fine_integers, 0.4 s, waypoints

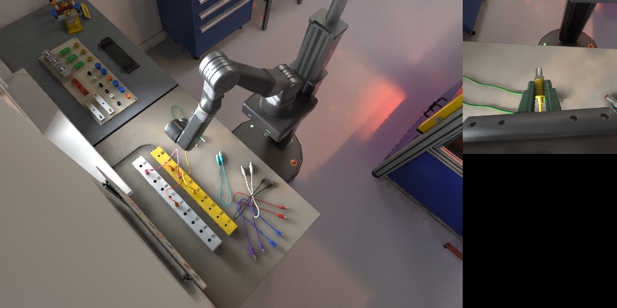R 402 -181 67, -61 -8 -79, -15 99 1, 14. Base. Camera 808 355 1302, -31 -25 -92, -71 71 5
40247,-18114,6705,1889,-24722,469,1436,0,0,0

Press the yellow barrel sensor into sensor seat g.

48093,-15410,13860,3467,-28998,-1541,0,-3,9,1
